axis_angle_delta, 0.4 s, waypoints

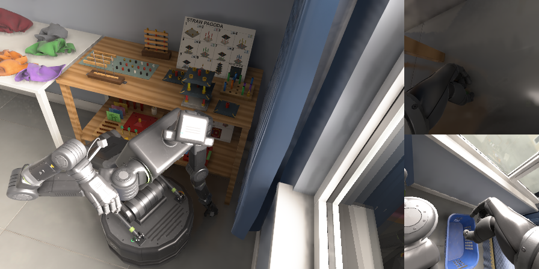R 208 -337 900, 0 0 -100, 100 8 0, 23, tips 15 20 125, 15 73 125, 7 44 74, -10 40 66, -22 39 59. L 229 304 8, -18 -27 -95, -50 -80 33, 4, tips 4 -34 123, 18 -62 107, 6 -43 74, -10 -33 67, -28 -104 102. Base. Camera 707 -605 1757, -39 60 -70, 79 61 8

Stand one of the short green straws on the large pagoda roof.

right position: 0.0 0.0 0.0; thumb: 0.0 0.0 0.0; index: 0.0 0.0 0.0; middle: 0.0 0.0 0.0; ring: 0.0 0.0 0.0; little: 0.0 0.0 0.0
left position: -0.1 0.5 0.5; rotation: 0.95 0.30 0.00 0.6; gripper: 0.4; thumb: 0.0 0.0 0.0; index: 0.0 0.0 0.0; middle: 0.0 0.0 0.0; ring: 0.0 0.1 0.0; little: 0.0 0.1 0.1
